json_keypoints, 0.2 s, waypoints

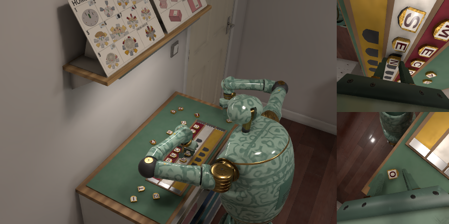R 379 -391 49, -24 15 -96, 55 84 0, 51. L 407 16 42, 4 -39 -92, 99 10 0, 34. Base. Camera -316 1269 1407, 45 -65 -61, -81 -59 3
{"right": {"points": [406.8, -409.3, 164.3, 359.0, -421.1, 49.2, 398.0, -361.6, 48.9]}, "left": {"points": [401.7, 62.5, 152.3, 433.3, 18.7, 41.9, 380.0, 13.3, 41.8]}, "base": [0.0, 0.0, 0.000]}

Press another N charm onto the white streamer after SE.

{"right": {"points": [406.8, -409.4, 164.3, 359.0, -421.2, 49.2, 398.0, -361.6, 48.9]}, "left": {"points": [402.7, 62.4, 143.9, 441.3, 19.0, 33.4, 373.1, 12.7, 33.3]}, "base": [0.1, -0.2, 0.000]}
